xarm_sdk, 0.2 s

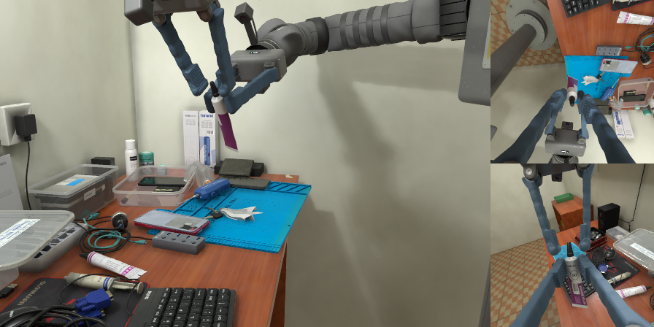R 591 -25 300, 52 77 -37, 82 -57 -2, 19. L 608 -2 328, -32 -41 -85, 80 -61 -1, 32. Camera 642 593 359, -14 -96 -25, -99 14 0
right.set_servo_cartesian([591.1, -25.1, 299.5, -176.5, -68.0, 52.3])
right.set_gripper_position(134)
left.set_servo_cartesian([608.3, -2.3, 327.8, -179.3, 31.7, 53.1])
left.set_gripper_position(219)

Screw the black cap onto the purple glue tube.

right.set_servo_cartesian([591.1, -25.2, 299.6, -176.3, -68.0, 52.1])
right.set_gripper_position(74)
left.set_servo_cartesian([609.0, -0.9, 330.7, -179.3, 31.7, 53.1])
